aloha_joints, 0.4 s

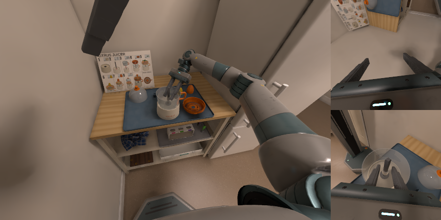R joints 81 32 -75 63 -56 97 -90, 654 -148 141, -41 58 -70, 82 57 -1, 42. L joints 159 3 -104 98 126 -115 1, 410 62 550, 38 63 -68, -84 -8 -54, 128. Torso joints 662. Base. Head -12 45. Camera 134 -19 569, 68 -15 -71, -21 -98 0
[2.774, 0.053, -1.810, 1.714, 2.194, -2.003, 0.021, 1.00, 1.408, 0.553, -1.317, 1.101, -0.977, 1.691, -1.564, 0.33, 0.662, 0.000, 0.000, 0.000, -0.211, 0.792]

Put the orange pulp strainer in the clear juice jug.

[2.774, 0.053, -1.810, 1.717, 2.195, -2.002, 0.023, 1.00, 1.473, 0.553, -1.305, 1.066, -0.947, 1.751, -1.538, 0.33, 0.663, 0.000, 0.000, 0.000, -0.210, 0.793]
